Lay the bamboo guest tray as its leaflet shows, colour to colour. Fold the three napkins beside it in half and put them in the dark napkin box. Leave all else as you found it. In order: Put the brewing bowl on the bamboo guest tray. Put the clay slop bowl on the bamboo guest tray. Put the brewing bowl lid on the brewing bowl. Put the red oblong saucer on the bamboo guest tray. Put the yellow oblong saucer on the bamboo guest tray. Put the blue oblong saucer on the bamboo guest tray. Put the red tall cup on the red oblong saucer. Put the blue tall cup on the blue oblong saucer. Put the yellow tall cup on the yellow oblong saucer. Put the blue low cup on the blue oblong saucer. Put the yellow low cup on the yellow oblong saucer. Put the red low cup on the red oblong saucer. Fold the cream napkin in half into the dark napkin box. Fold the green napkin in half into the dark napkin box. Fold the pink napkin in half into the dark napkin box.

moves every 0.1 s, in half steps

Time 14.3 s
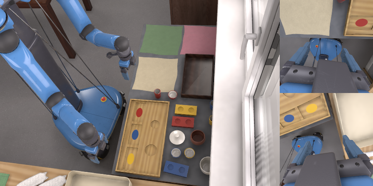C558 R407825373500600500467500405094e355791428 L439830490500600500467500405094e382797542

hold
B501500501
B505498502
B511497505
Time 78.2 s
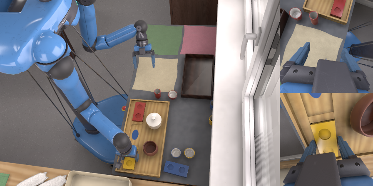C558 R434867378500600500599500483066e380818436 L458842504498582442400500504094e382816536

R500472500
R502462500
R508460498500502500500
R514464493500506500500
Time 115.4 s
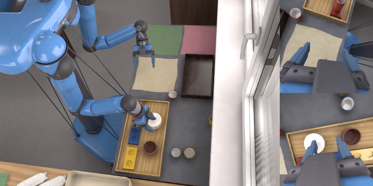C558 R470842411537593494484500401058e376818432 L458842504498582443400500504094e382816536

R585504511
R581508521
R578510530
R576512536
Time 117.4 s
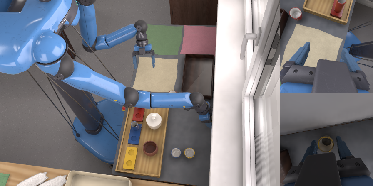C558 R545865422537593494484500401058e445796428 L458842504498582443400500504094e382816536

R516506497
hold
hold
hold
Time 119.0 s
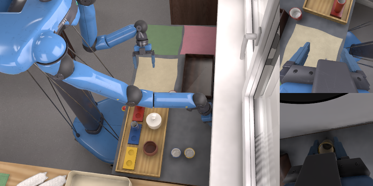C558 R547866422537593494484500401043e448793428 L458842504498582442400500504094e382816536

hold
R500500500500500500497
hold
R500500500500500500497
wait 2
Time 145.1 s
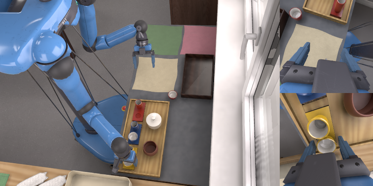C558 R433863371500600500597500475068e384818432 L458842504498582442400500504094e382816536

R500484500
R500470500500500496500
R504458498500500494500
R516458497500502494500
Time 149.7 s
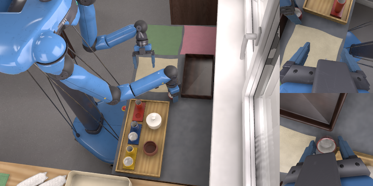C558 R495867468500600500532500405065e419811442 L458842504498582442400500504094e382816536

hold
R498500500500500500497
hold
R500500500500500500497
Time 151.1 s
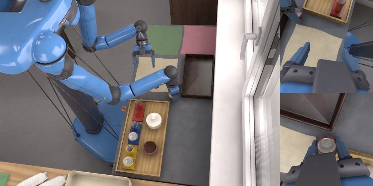C558 R495867468500600500532500405052e419811442 L458842504498582442400500504094e382816536

R500484500
R500472500
R500462500
R496456498
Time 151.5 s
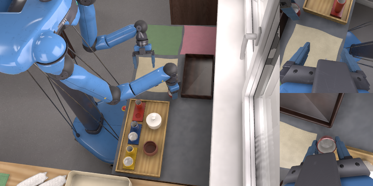C558 R495860468500600500532500405052e420811442 L458842504498582442400500504094e382816536

R494456496
R487464491498494498500
R481470485498486494500
R471472478497480490500
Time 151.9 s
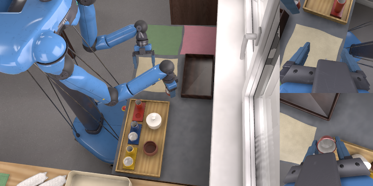C558 R491852465503600500539498408052e417812441 L458842504498582442400500504094e382816536

R460472470495476488500
R454470465493472488500
R450470465495470488500
R448474465495470488500
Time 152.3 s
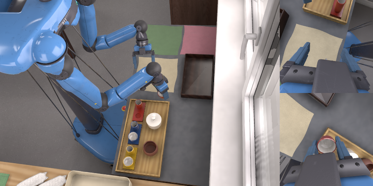C558 R481846458513599498557490419052e404816436 L458842504498582442400500504094e382816536

R446480465493470490500
R444486465494468496500
R442490465494468500500
R442494467494468502500
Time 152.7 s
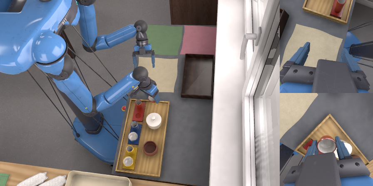C558 R468843450517598497575485436052e390818431 L458842504498582442400500504094e382816536

R440496467494468502500
R438498465494468502500
R438500465494468502500
R440502467494468502500
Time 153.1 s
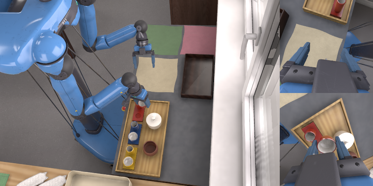C558 R454843443516599497589484457052e376818428 L458842504498582442400500504094e382816536

R446508473496468504500
R459522480499476510500
R471538488499486516500
R482546493501492518500
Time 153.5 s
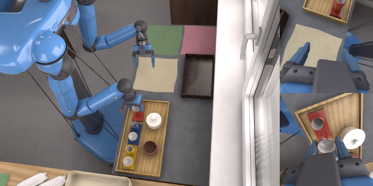C558 R446849439508600499596492472052e367816427 L457842504498582442400500504094e382816536

R490548499503494518500
R494542500501496512500
R496536500500498506500
R498526500
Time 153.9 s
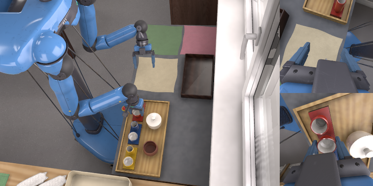C558 R445858439500600500597500475052e367817427 L458842504498582442400500504094e382816536

R500516500
hold
R500502500
hold
hold
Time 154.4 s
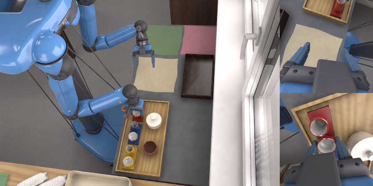C558 R445860439500600500597500475052e367816427 L458842504498582442400500504094e382816536

R500504500
R500508500
R500510500
R500510500
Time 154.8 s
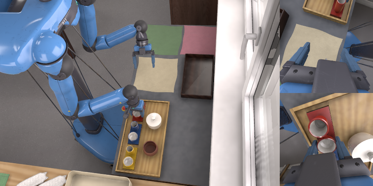C558 R445861439500600500597500475052e367816427 L458842504498582442400500504094e382816536

R500508500
R500506500
hold
hold
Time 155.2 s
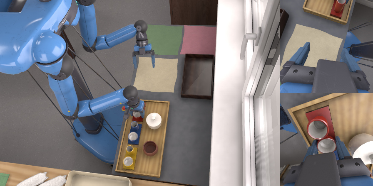C558 R445863439500600500597500475052e366816427 L458842504498582442400500504094e382816536

hold
R500500500500500500516
hold
hold
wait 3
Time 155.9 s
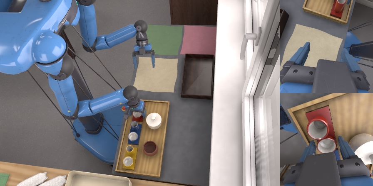C558 R445863439500600500597500475068e366816427 L458842504498582442400500504094e382816536

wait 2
R500494500
R500488500
R500478500
R500468500
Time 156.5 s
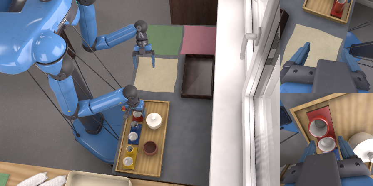C558 R445860439500600500597500475068e367816427 L458842504498582442400500504094e382816536

R500464500500498498500
R502462500498498494500
R504458498497496488500
R506456498497494486500
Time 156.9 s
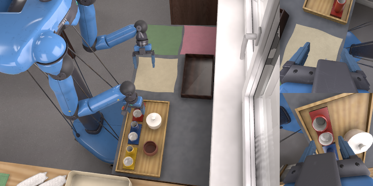C558 R445851438505600499597495477068e367816427 L458842504498582442400500504094e382816536

R506462500497494486500
R504470500497496488500
R502478500500498492500
R502488500500498494500
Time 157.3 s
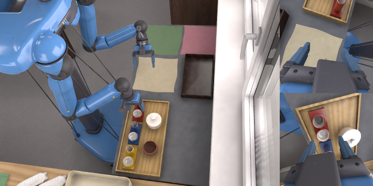C558 R446844438514599498597486480068e365816426 L458842504498582442400500504094e382816536

R502494500
hold
hold
hold
B500503500
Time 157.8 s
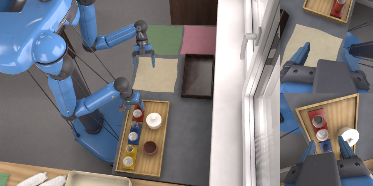C558 R446844438516599498597484481068e364816426 L458842504498582442400500504094e382816536

B500512500
B500524500
B500535500
B500543500
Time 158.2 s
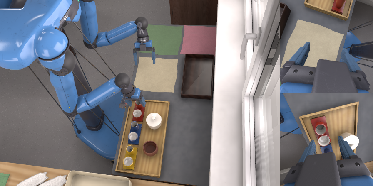C558 R448844447516599498597484480068e366816436 L459842513498582443400500504094e383816545

B500548500
B501549500
B501547500
B500542500
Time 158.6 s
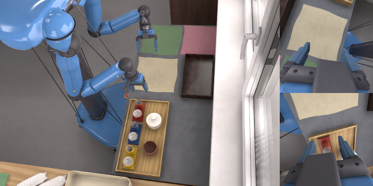C558 R451843469516599497597484481068e370816457 L463842535498582442400500504094e387816566

B500534500
L498498498 B500524501
B500512501
hold
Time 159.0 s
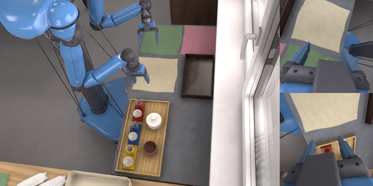C558 R453843481515599497597484481068e371816468 L464842547498581442400500504094e389816577

hold
hold
hold
hold
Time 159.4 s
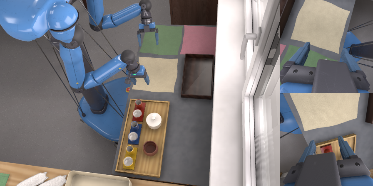C558 R453844479516599498597484481068e371816467 L464842546498582443400500504094e389816577

hold
hold
hold
hold
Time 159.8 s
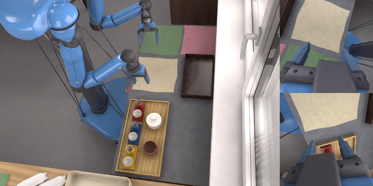C558 R453844480516599498597484481068e371816468 L464842546498582442400500504094e389816577

R502502502 L502502500502500500500
R504506504500500502497 L502506498504500500495
R508512506 L506512496508502500500
R512518507500498504500 L510518493514504499500
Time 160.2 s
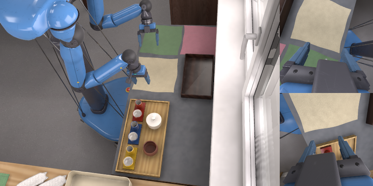C558 R454845481515599498597485481068e373816468 L465844545498584445400500504094e389816578

R517526509500498506500 L511524489520504497500
R521532511502500506495 L513530487522504497495
R525538513502498508500 L515534487526504499500
R527542514501498510495 L517538485530506498495
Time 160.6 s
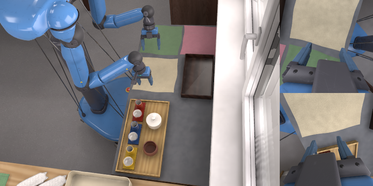C558 R459852483509600499598491482060e378817469 L468850543498592461400501508084e394817581

R529542516500498508500 L519540483532506496500
R527540514502498508496 L521538485530506496495
R521536513502498508500 L519536485528506496500
R517528511500500506500 L515532485528506496495
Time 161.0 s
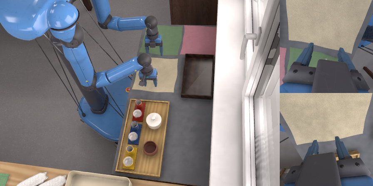C558 R464862486502600500599498483051e386818470 L472859539499599483401501513074e402818581

R512522507500500504500 L513526489524504499500
R506518504 L512522491518502499495
R504514502 L506518494512502499500
R502512502 L504514498508502498495
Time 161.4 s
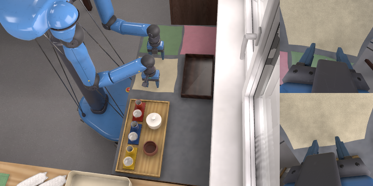C558 R467866487500600500599500483051e389818471 L475864537500600498401500516064e407818579

R502512502 L502514500
R500512502 L500516498500500500495
R500512500 L500518498
R500512500 L500516500500500500496
